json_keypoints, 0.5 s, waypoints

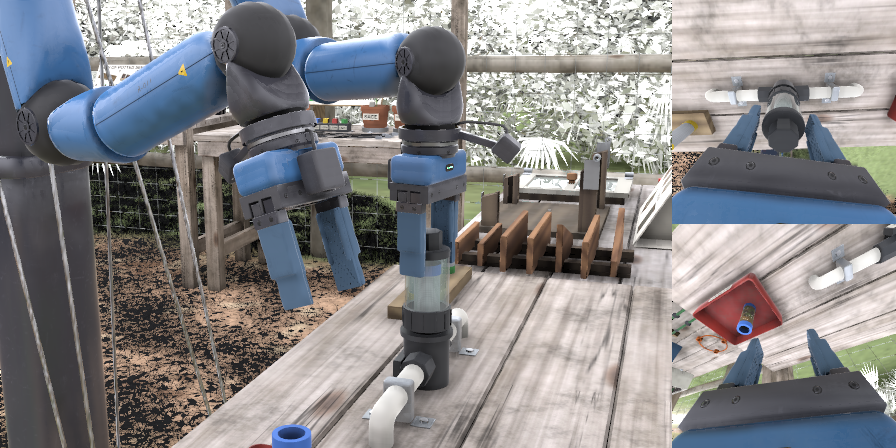R 562 -316 187, 33 -7 -94, 21 98 0, 62. L 565 -67 152, 0 0 -100, -11 -99 0, 64. Base. Camera 912 -959 402, -45 87 -21, 89 46 -1
{"right": {"points": [521.8, -307.6, 299.4, 553.4, -356.5, 186.7, 570.4, -275.8, 186.6]}, "left": {"points": [565.1, -67.2, 271.9, 560.1, -109.0, 152.0, 569.6, -25.9, 151.7]}, "base": [0.0, 0.0, 0.000]}

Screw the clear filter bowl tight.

{"right": {"points": [522.2, -308.0, 299.7, 553.6, -356.1, 186.6, 570.0, -275.3, 186.8]}, "left": {"points": [564.2, -66.8, 272.8, 597.8, -92.3, 153.0, 530.8, -42.2, 152.7]}, "base": [0.2, -0.2, 0.000]}
